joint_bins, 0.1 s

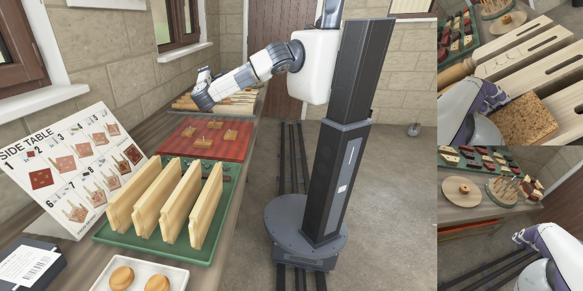R joints 58 60 -28 112 -118 97 -147, 540 -338 1063, 0 0 -100, 100 0 0, 96, tips 15 -12 123, 21 106 124, 4 106 125, -13 107 122, -28 104 102. L joints 43 49 -41 90 81 -64 -9, 581 235 845, -15 -21 -97, -80 60 -1, 56, tips 16 -10 124, 21 -81 125, 4 -80 125, -12 -78 121, -28 -76 109. Torso joints 648. Base. Camera -704 811 1284, 81 -34 -47, -41 -91 -3

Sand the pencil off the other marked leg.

128 128 128 128 128 128 128 255 128 128 128 128 128 128 128 128 128 128 128 128 128 128 128 125 128 126 138 122 129 138 108 128 128 128 128 128 128 128 128 128 128 128 128 128 128 128 128 128 128 128
